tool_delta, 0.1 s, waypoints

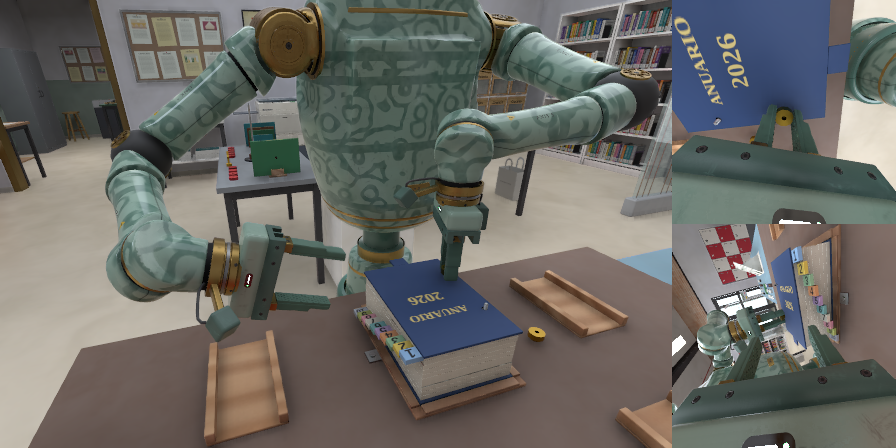R -18 249 387, 91 31 28, -30 95 -9, 65. L 182 299 490, 0 100 -1, 8 1 100, 22. Base. Camera 403, -1 40 92, 100 3 0

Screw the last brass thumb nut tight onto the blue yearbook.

R500500500500500500500 L499500499500499508490 B500500500
